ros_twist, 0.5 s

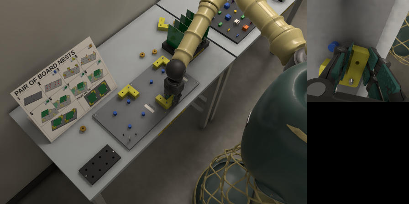R 540 -113 26, 0 0 -100, -94 35 0, 29. Base. Camera 323 640 1317, 20 -46 -86, -92 -39 0

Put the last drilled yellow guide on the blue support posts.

twist: {linear: {x: 0.001, y: -0.001, z: 0.017}, angular: {x: 0.00, y: 0.00, z: 0.00}}
gripper: {position: 0.040}
cmd_vel: {linear: {x: 0.000, y: 0.000}, angular: {z: 0.000}}
